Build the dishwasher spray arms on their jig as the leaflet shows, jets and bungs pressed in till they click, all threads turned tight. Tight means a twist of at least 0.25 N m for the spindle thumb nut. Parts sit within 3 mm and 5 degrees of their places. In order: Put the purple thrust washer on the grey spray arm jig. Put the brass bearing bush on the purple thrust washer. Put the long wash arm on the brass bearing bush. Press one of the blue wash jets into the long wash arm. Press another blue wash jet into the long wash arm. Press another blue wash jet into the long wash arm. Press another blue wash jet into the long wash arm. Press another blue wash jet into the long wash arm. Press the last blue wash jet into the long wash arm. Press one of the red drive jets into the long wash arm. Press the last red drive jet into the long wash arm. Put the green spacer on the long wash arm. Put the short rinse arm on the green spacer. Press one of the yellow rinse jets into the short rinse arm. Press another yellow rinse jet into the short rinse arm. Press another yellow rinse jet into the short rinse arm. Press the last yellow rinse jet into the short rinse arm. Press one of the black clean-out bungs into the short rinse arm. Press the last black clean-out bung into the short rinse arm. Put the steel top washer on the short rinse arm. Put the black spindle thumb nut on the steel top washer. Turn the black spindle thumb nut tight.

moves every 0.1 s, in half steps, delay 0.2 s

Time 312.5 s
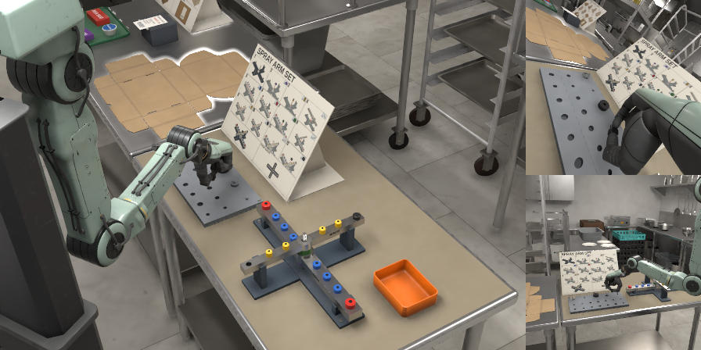C538 R454797621502600507545493589005t522539628i524572631m508553576r486551568e398749514

R559482410497498499500t502515493
R552486405
R546488401
R536490399497500499500
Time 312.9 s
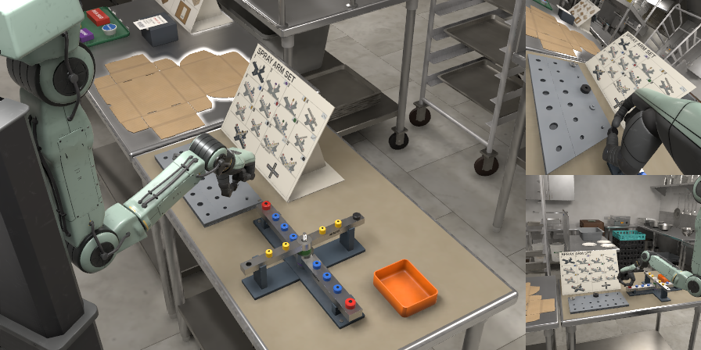C538 R469792602503600507544492590005t523539628i525572631m508554576r486551567e394749511

R530492400
R522496397497498499500
R513496397
R507498397
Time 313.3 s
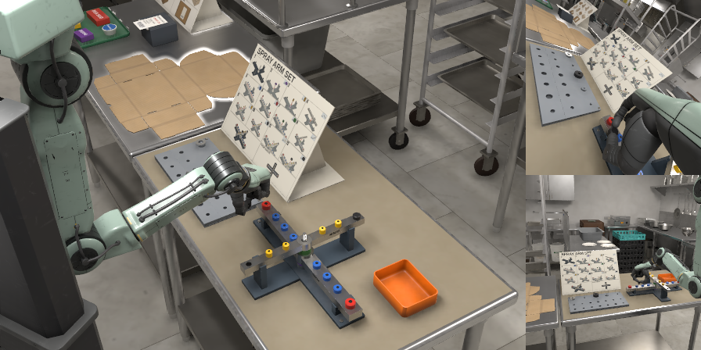C538 R477790579503600508543492590005t523539629i525572631m508554576r486551567e388749511

R501500398496500502500
R497502400
R494504403496498502500
R494506417
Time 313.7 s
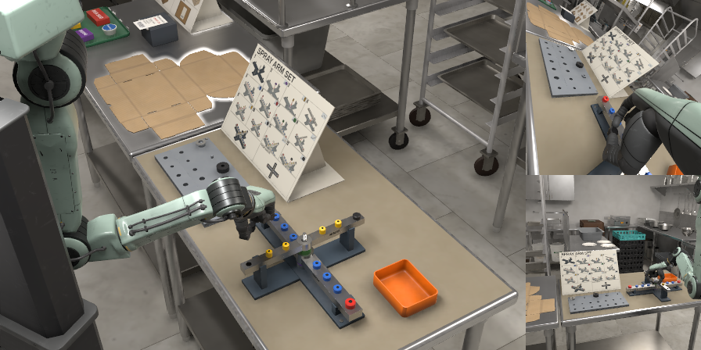C538 R478789557504600508542491590005t522539629i525572631m508554576r486551567e383748515

R495506434
R499506452
R502504471
R501504484
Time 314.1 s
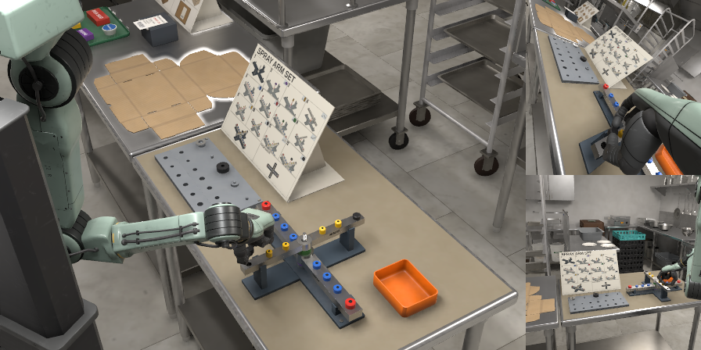C538 R477790540504600508541491591005t522539629i525572631m508554576r486551567e384748518

hold
hold
hold
hold
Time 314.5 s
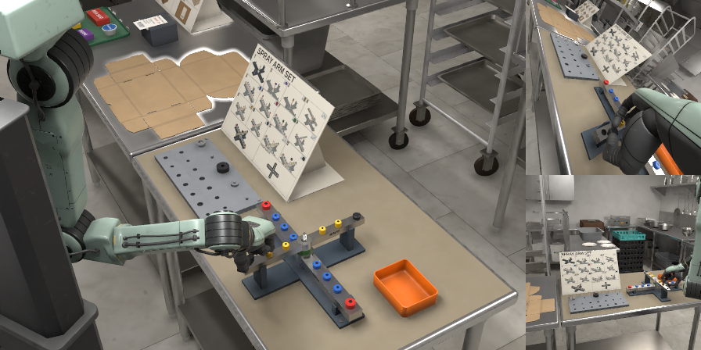C538 R478790536503600507541493591005t522539629i525572631m508554576r486551567e385748519

R498502505
R496506511
R494510511
R494512507
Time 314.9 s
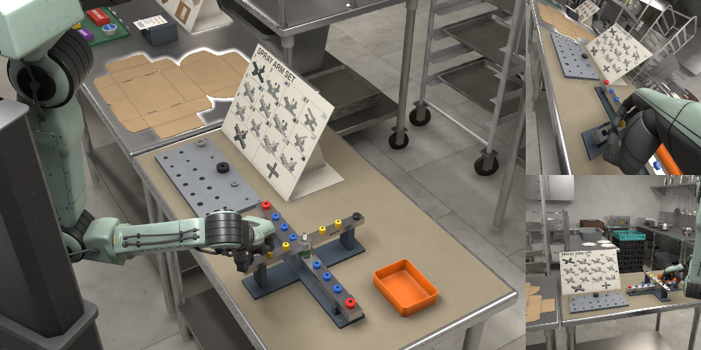C538 R477791538503600506541493591005t522539629i525572631m508554576r486551567e384748518

R497512504
R499510503
R500510500
R500510500
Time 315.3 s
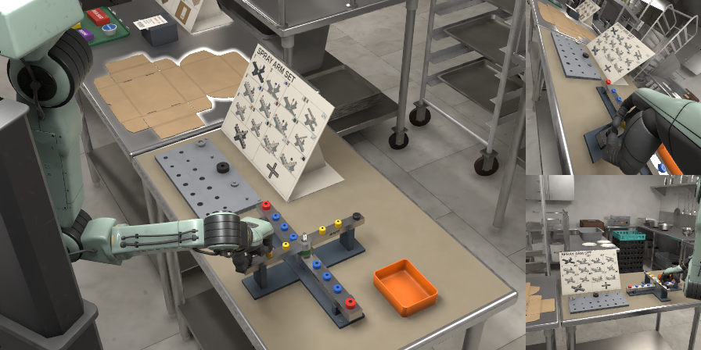C538 R476793539503600507541493591005t522539629i525572631m508554576r486551567e383748518

R500508500
R500508500
R500508500t503515493
R500508500
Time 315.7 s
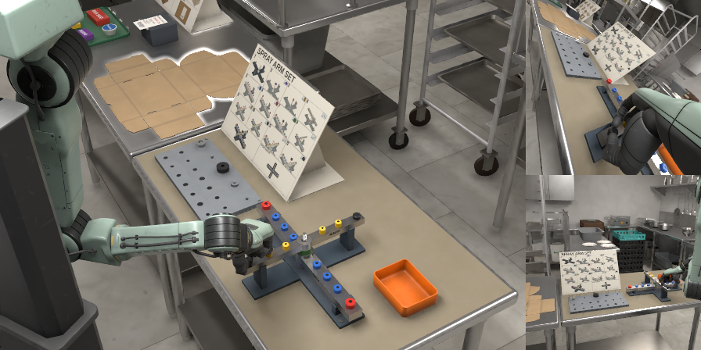C538 R477794539503600507541493591005t522539628i525572631m508554576r486551567e383748518

hold
hold
R500510500t503517492i502484492
R500514500t503519491i502482490
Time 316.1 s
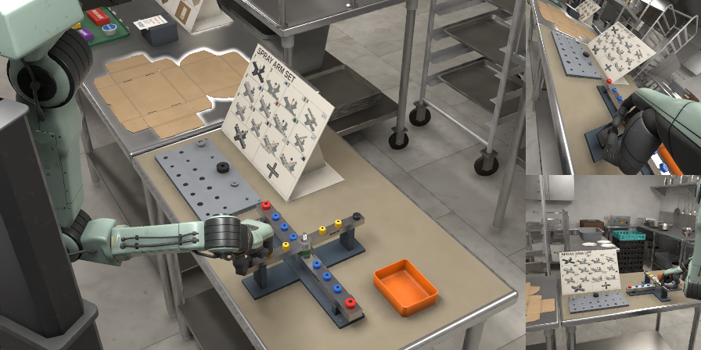C538 R477795539503600507541493591005t523539628i525572631m508554576r486551567e383748518

R498518501
R498522501i500481489
R497522504t504519491
R499520503t503519491i496482490
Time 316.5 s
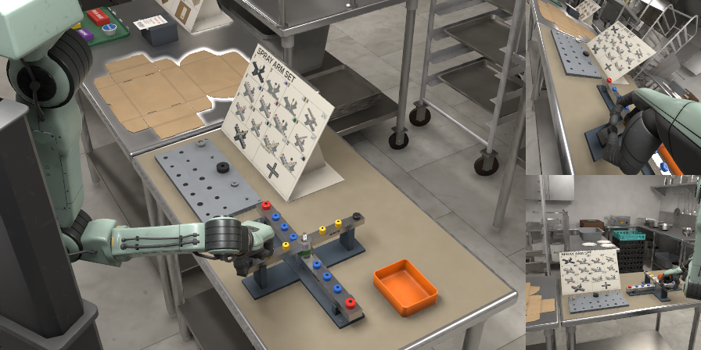C538 R477796538503600507541493591004t522540627i532571630m508554576r486551567e383748518

hold
hold
hold
R504510498
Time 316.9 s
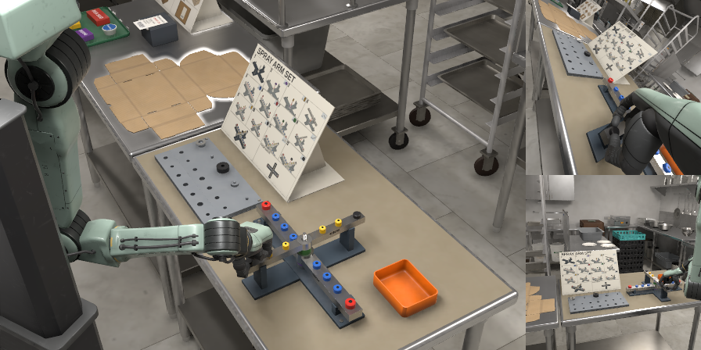C538 R476796539503600507541493591004t519539627i527572630m508554576r486551567e382748518

R504504498t504515494i500485492
R504500498t502505498i500495497
R504498498t500499500i501500500
R504496498
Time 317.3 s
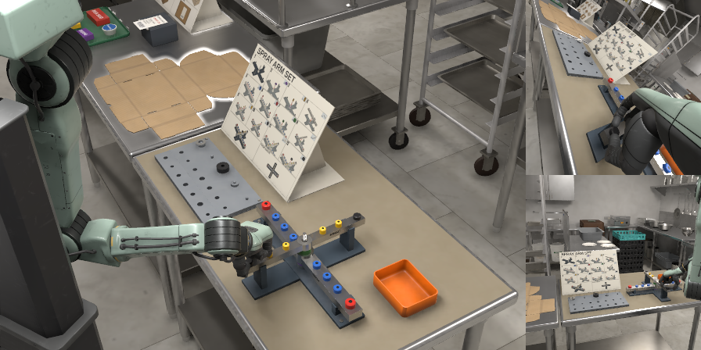C538 R476796539503600507541493591005t519539627i525572631m508554576r486551567e382748518

R502494499t499499500i500501500
R500486500t499499499i500501499
R500478504t500497499i500503499
R500476529t501497500i499505500m500499503r500499503
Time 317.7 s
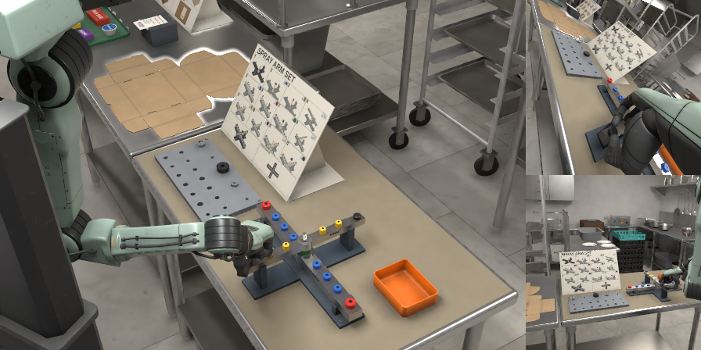C538 R477794539503600506541493591007t519538627i527573630m508554576r486551567e382748518

R500478557t502499501i498504500m500499508r500498507
R499484578t502496501i497505500m500498509r500497508
R499492591501500502500t502493501i497507500m500500508r500498508
R495496597t502491502i498509500m500500506
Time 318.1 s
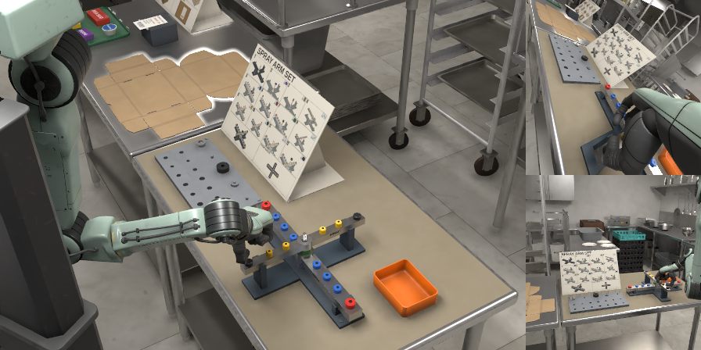C538 R476790550502600506541494591012t520534628i525578630m508552583r486549574e382748516

R493498598504500503500t501494501r500500503
R490500602504500503500i499503500
R487502603502500504500r500500501
R485502604502500504500
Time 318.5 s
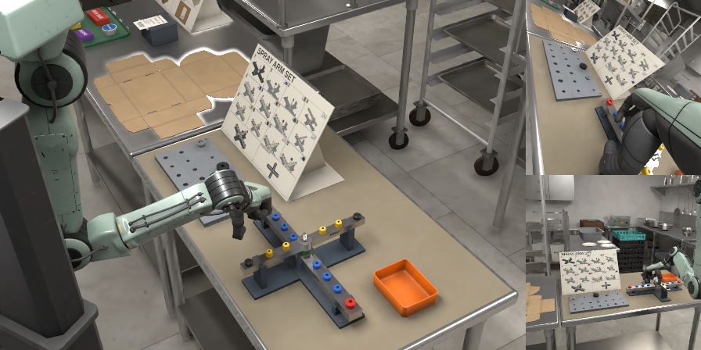C538 R475789571500600505541495591025t522526629i523587630m508552589r486548579e386748511

R485504604504500503500
R482504603504500505500m500500501
R478504603
R476506604504500503500
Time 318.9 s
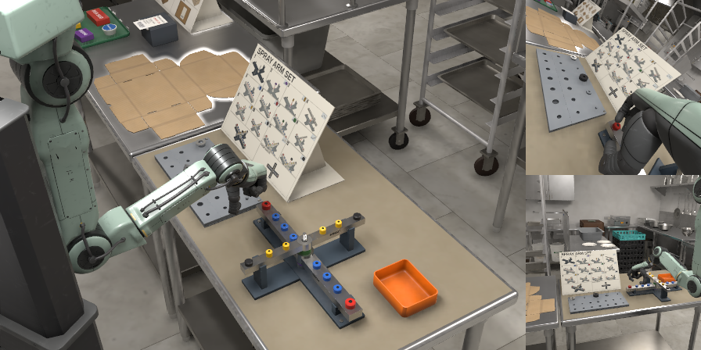C538 R471790594497600505542497591025t522526629i522587630m508552589r486548579e395749513

R475506602503500505500
R472506601
R472506601502500504500
R470508600503500505500
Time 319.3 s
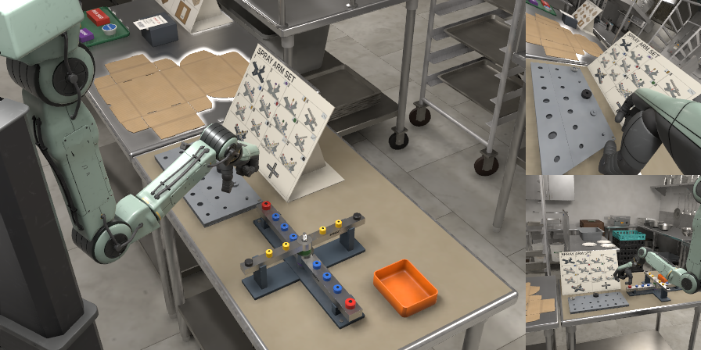C538 R465792617494600505542498591025t522526629i522587630m508552590r486548579e404749521

R467508599
R465510598504500503500
R465510598503498505500
R464512597
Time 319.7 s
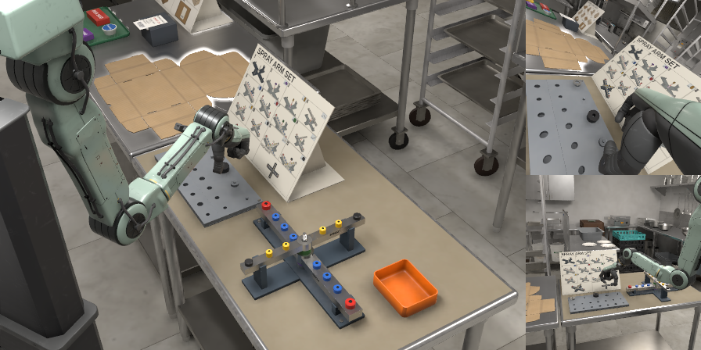C538 R457793639491599506542498591025t522526629i522587630m508552590r486548579e410747533

R461512596502500504500
R458514595502500504500
R458516595502500504500
R459518588502500504500
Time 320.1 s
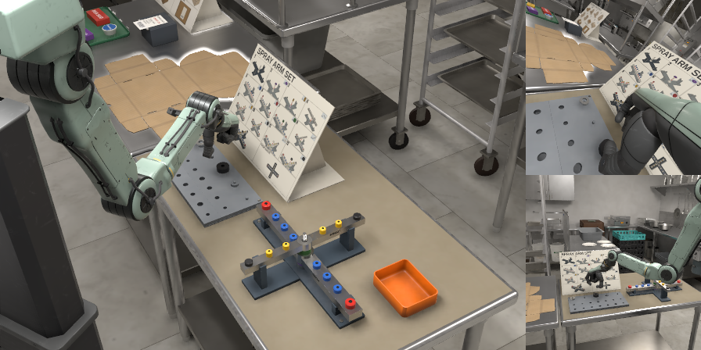C538 R448796660488599505541500591025t522526629i522587630m508552590r486548579e413743548

R462518580
R470518567
R478516552503502501500
R486512535
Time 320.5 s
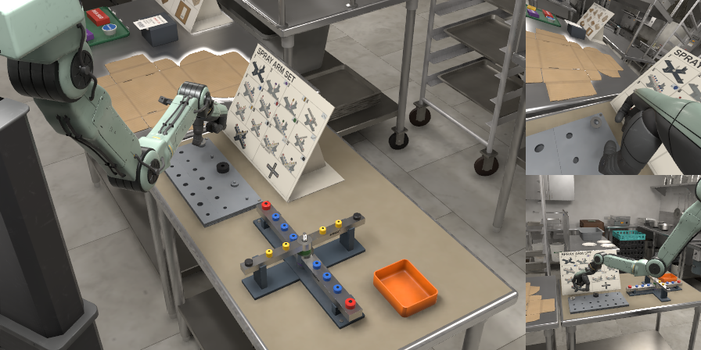C538 R439801679486599505541501591025t522526629i522587630m508552590r486548579e414736563

R492510521
R496506511
hold
hold
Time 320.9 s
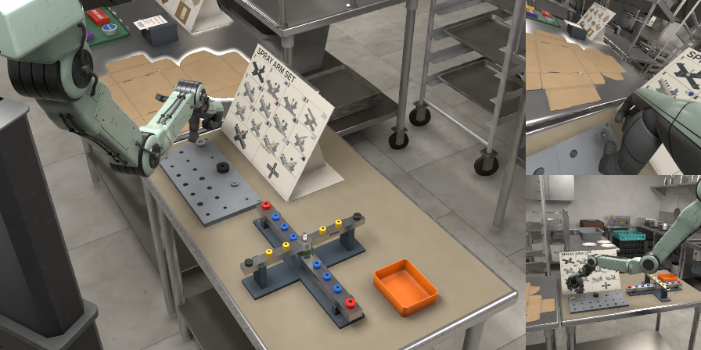C538 R437802684486599506542500591025t522526629i522587630m508552590r486548579e414733569

hold
hold
R496508506
R493516512
R493522512
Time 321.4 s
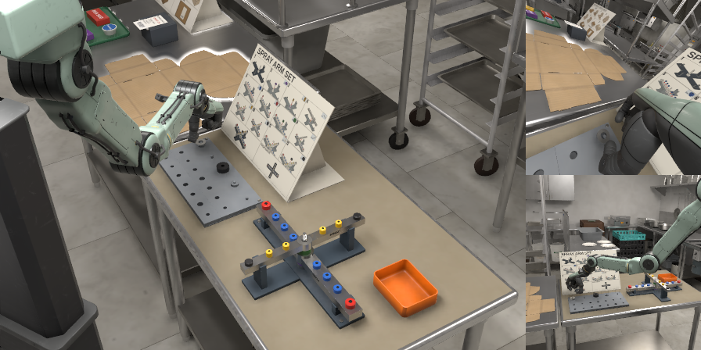C538 R437803684486599506542500591025t522526629i522587630m508552590r486548579e414733569

R496524511
R498526505
R498528501
R500524500
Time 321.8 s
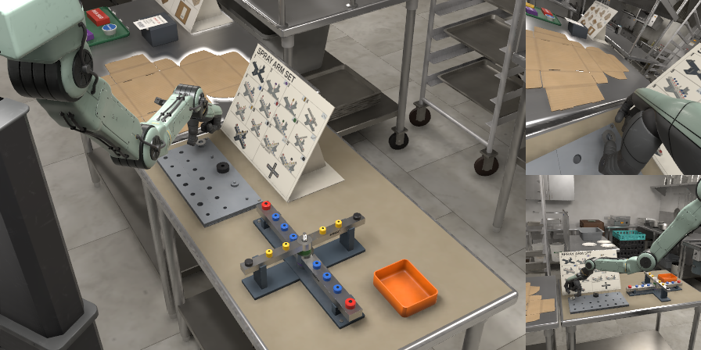C538 R436809686486599506542501591025t522526629i522587630m508552590r486548579e415731573

R500516500
R500510500
R499508498t500502500i500498500
R500504500t500505500i500495500
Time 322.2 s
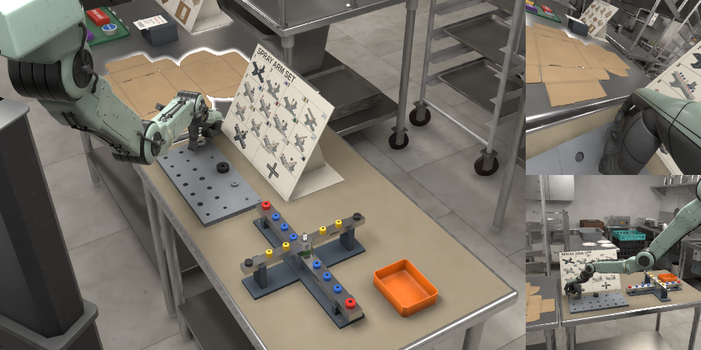C538 R436813686485599506542500591025t522526629i522587630m508552590r486548579e415730574

R500504500
Rt500504500i500495500
Ri500495500
Ri500495500
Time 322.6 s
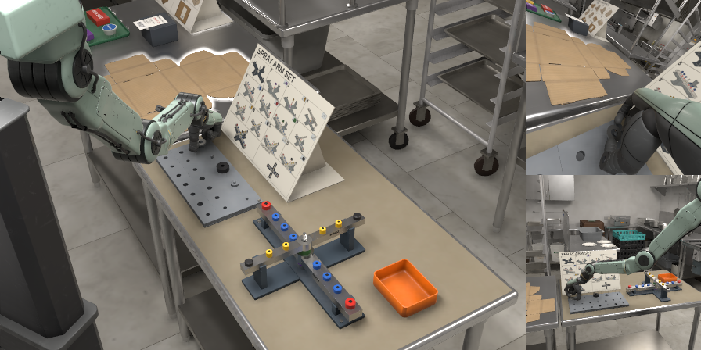C538 R436814686486599506542500591018t522530629i523582630m508552590r486548579e415729574

Rt500502500i500495500
Rt500503500i500495500
Rt500504500i500495500
Rt500500499i500499499m500500499
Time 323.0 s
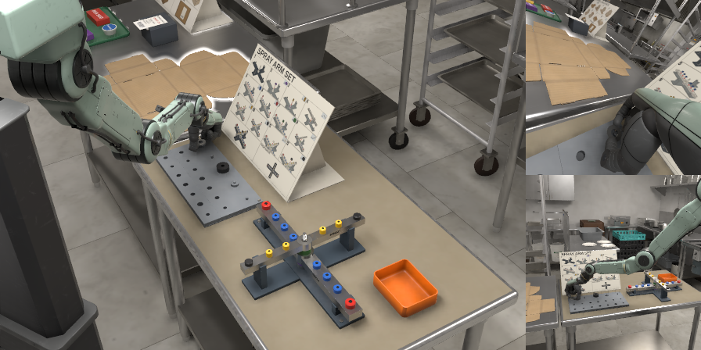C538 R436813686486599506542500591013t522533629i523576631m508552590r486548579e415729574

Rt501503498i501497498m500500497r500501498
Rm500500496r500500497
Rt501504499i501495499m500500496r500500496
R500494500i501494498m500500496r500500496
R500484500t500504498i501493497m500500496r500500497
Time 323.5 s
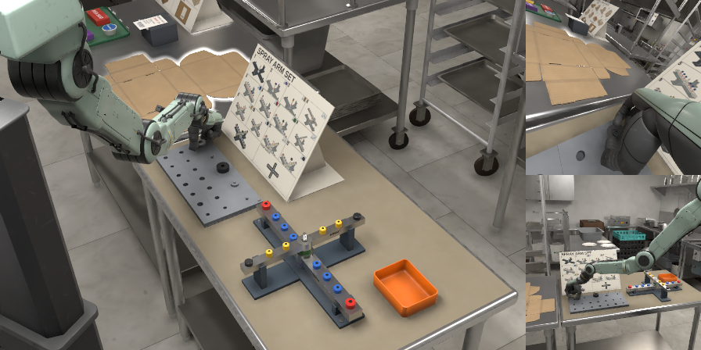C538 R436813686486599506542500591012t523534629i524577631m508552586r486549577e415729574

R505468491t500505498m500500496r500500497
R515454475t500506497i501493496m500500496r500501497
R524446458
R535448439i501492497m500500497r500501497
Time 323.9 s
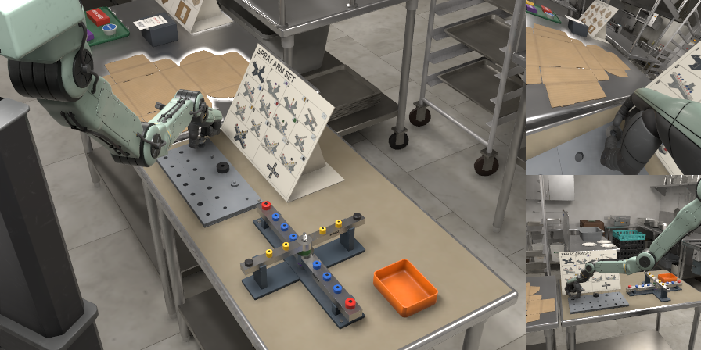C538 R437807684486599507542500591012t523533629i524576631m508552581r486549572e414733569

R542454425
R547460416m500501498r500501497
R550466413
R551470412t499506497m500501498r500502498
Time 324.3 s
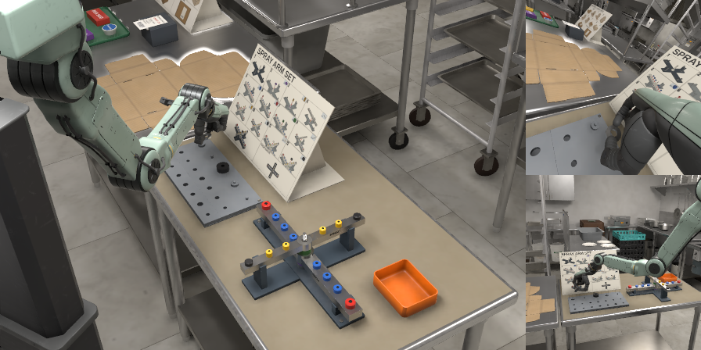C538 R445798671486599507542499591012t523534629i523576631m508552578r486550569e414741554

R551474412
R550478410
R552480409
R552482409
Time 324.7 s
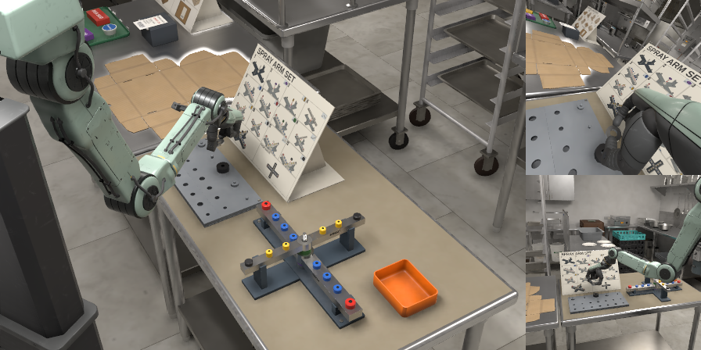C538 R456791651486599507542499591012t522534629i523576631m508554576r486552567e414745541

R552484409
R551486407
R553486406
R554488408
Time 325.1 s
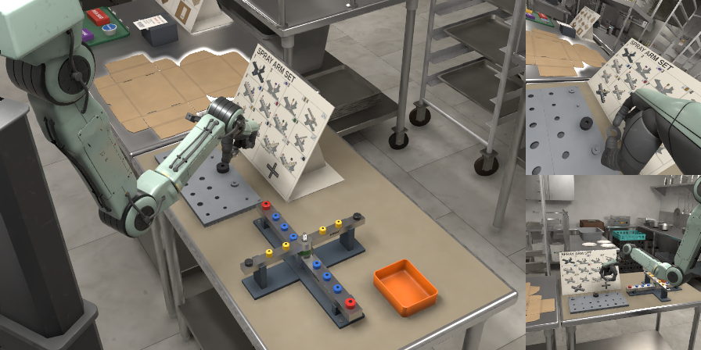C538 R467787631486599507542499591012t522534629i523576631m508554576r486552567e413747531

R554492408
R553494406
R553492406497500499500
R553494406
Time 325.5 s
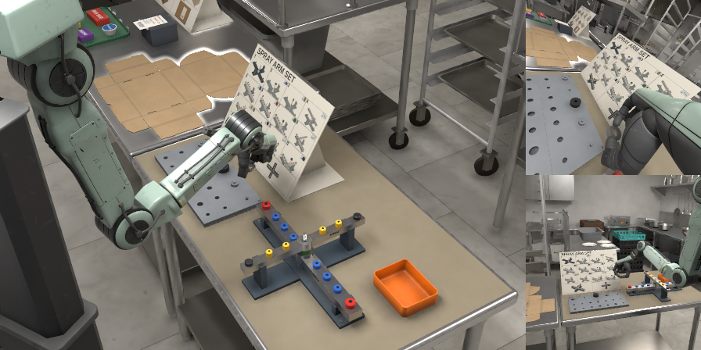C538 R479784611485599508542499591012t522534629i523576631m508554576r486552567e413748525

R553498406
R553500406
R554502408
R554504408
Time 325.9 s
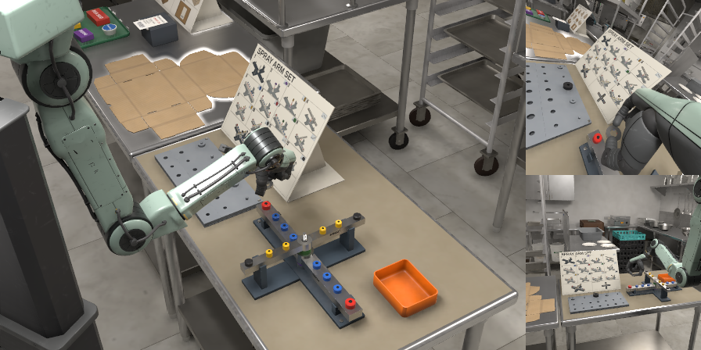C538 R490783591486599507542499591012t522534629i523576631m508554576r486552567e415748522

R552508409
R549510415
R542512425
R534514440
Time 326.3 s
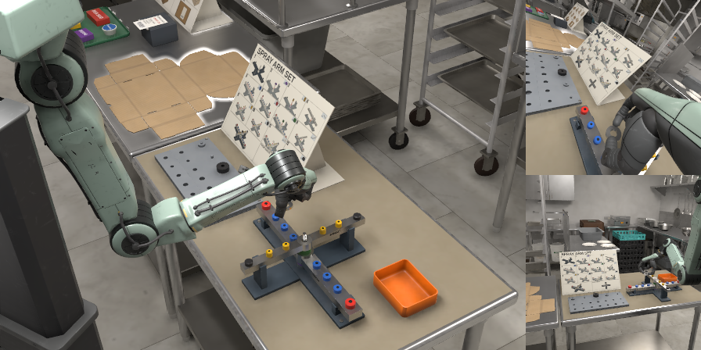C538 R502785571486599507542499591012t522534629i523576631m508554576r486552567e420747519

R525514455
R516510473
R509506487
R504504494
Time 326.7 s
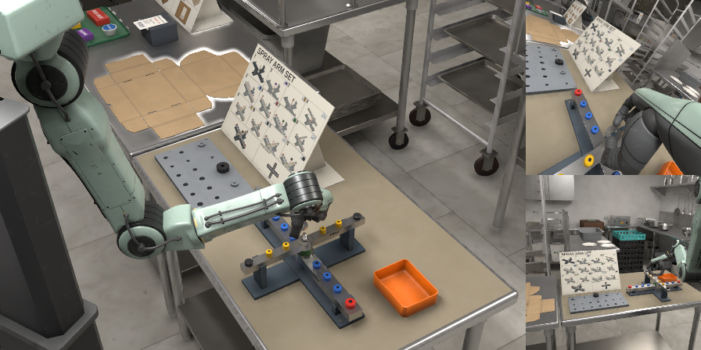C538 R509787559485599507542499591012t522534629i523576631m508554576r486552567e424746518

hold
hold
hold
hold
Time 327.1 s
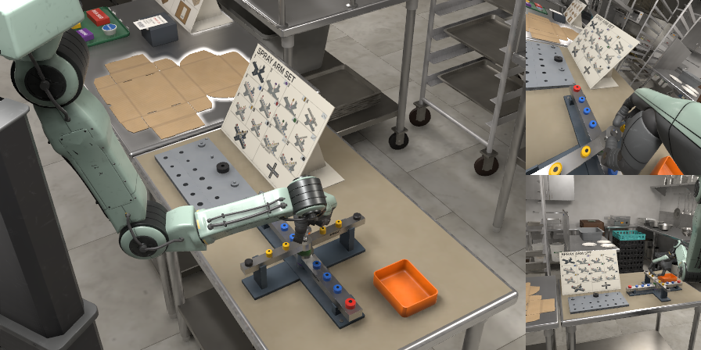C538 R509788557486599507542500591012t522534629i523576631m508554576r486552567e425746518

R501502502499500503500
R499504503
R499506503499500503500
R501510502500500504500
R500518500499500503500
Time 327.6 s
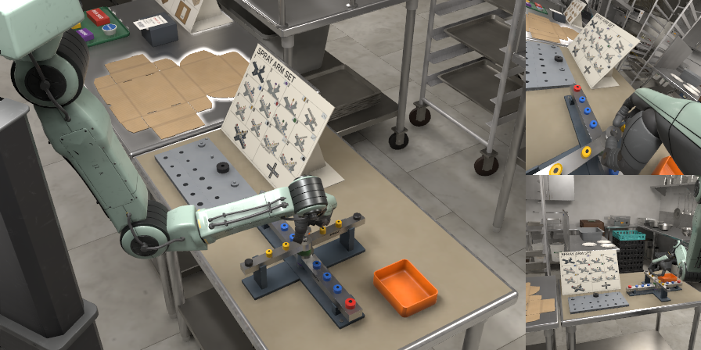C538 R509789558484599506542501591012t522534629i523576631m508554576r486552567e425746518

R500524500
R500522500
R500518500
R500514500
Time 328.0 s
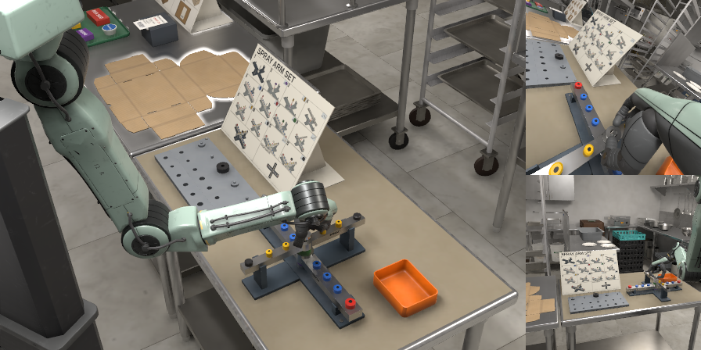C538 R509794558482598506541502591012t522534629i523576631m508554576r486552567e426746518

R500510500
hold
hold
hold
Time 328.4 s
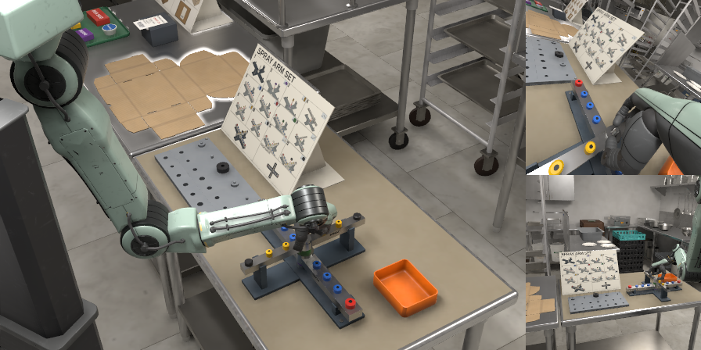C538 R509795558483598506542502591012t522533629i523576631m508554576r486552567e426746518

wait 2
R500502500t500503498i501496498
R500500500t500501500i500499500
Rt500499500i500501500
R500498500
R498490501t500498500i500502500
R500482500t500498500i500503500m500500501r500499501
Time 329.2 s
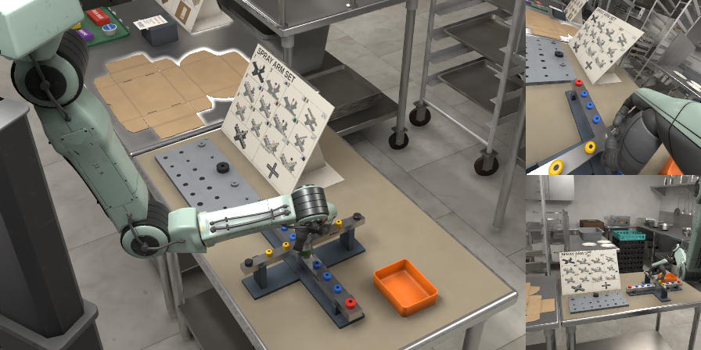C538 R509795558483598506542502591014t522533629i523577631m508554576r486552567e426746518

R500474500t500495500i499506500m500499507r500498506
R500468500t500492501i499509499m500498509r500497508
R500474500t500494500m500499509r500497508
R501484502t500498499m500500507r500499506
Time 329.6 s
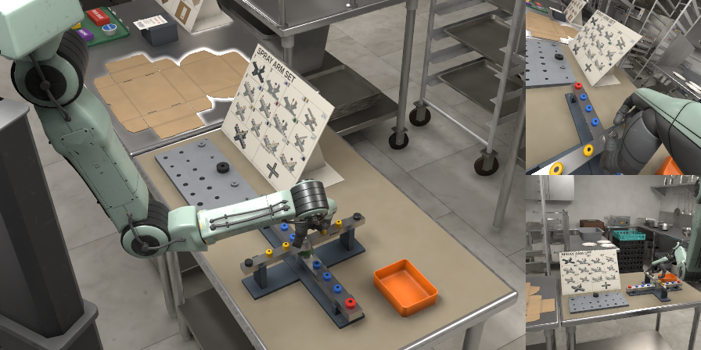C538 R509790558483598506542502591022t522527630i523583631m508552582r486550572e426746518

Rr500500504
R500498500r500500503
hold
Rm500500501
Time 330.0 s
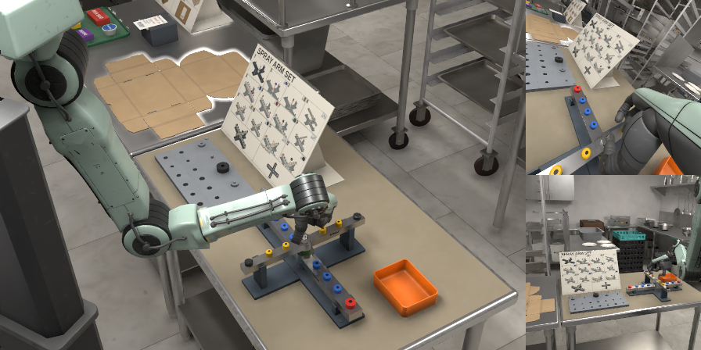C538 R509788558483598506542502591026t522525629i522587630m508552589r486548579e426746518

hold
Rt500498504i500504506m500500505
Rt500489515i501516517m499502524
Rt500476519i502529518m498526548
Rt499468513i505530510m500565552
Rt498474504i506516503m501562533
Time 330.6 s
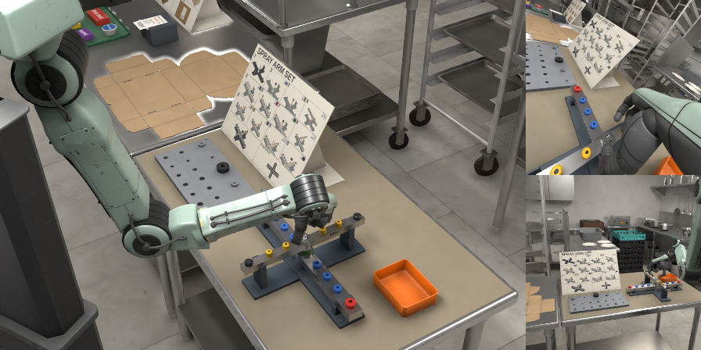C538 R509788558483598506542502591049t522513644i523606647m507556618r486548580e426746518

Rt497486499i506504500m502545509
Rt498495499i504502500m501519500
hold
hold
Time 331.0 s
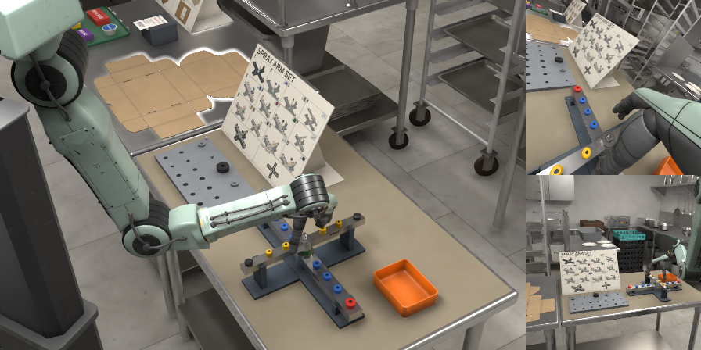C538 R509788558483598506542502591115t520487648i530620651m508623650r486548580e426746518

R499490503t500502501i500500499m500499500
R495480509t500505501i500496500m500495500
R482480533t500508501i500493499m500491499
R465486558500498500500t500510501i500494499m500489500
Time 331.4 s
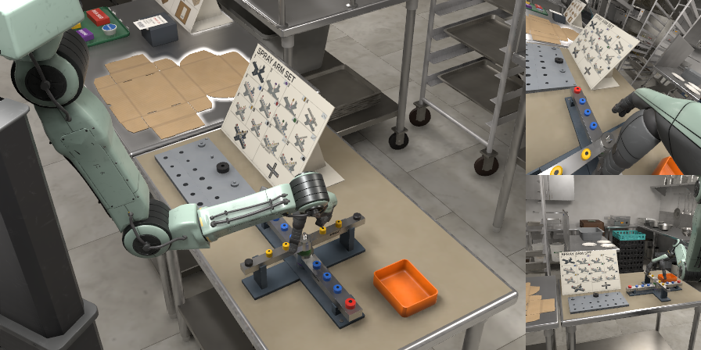C538 R509786559483598506542502591113t519488648i530618651m508624650r486548580e426746518

R455492579499496498500t500510501m500489500
R449498588500496496500i500495499m500490500
R448502591499496494500t500504499i500492500m500490500
R448504591499494494500t500503498i501490500m500490500
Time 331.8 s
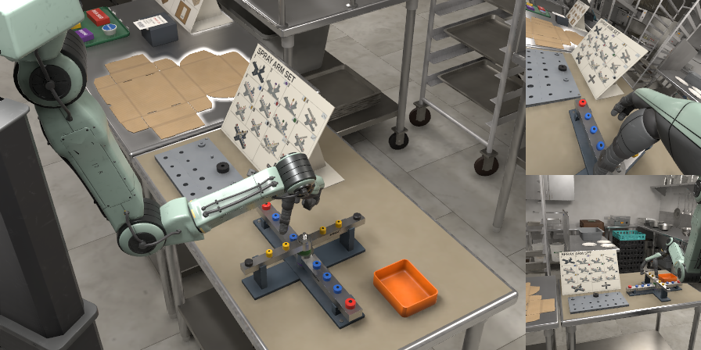C538 R500784575484599504540502592090t519502651i530611650m508610650r486548580e420747521

R448504591501494493500t500506499i501490500m500489500
R448506591502496495500t500509500i500490500m500489500
R447508594500496496500t500510500i500490500m500489500
R449510593499494494500t500511500i500489500m500495500
